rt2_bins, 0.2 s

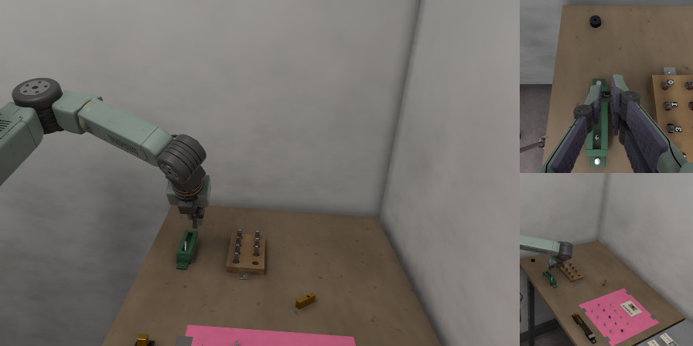R 538 395 893, -9 62 -78, 99 16 1, 10. Base. Camera 823 -473 1355, -15 92 -36, 98 18 7

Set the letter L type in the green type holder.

0 120 131 120 128 128 128 241 128 128 128
